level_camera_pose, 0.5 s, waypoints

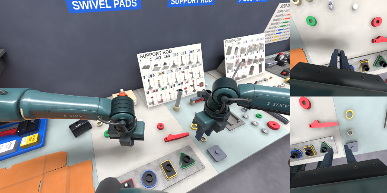R 220 433 285, 0 100 -1, 91 0 41, 35. L -58 455 268, 0 99 16, 100 0 -6, 8. Base. Camera 540, 0 65 76, 100 0 0
R555608321500600499591500541035 L486614317500599516600500494008 B500500500

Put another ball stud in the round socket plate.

L502613297500599515600500497000
